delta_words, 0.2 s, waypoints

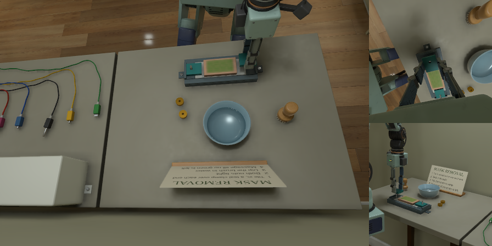R 112 514 370, 0 100 1, 0 1 -100, 39. Base. Camera 594, -13 94 32, 99 14 0

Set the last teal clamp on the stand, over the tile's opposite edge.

R right 1 down 7 tipaway 0 close 8 B500500500
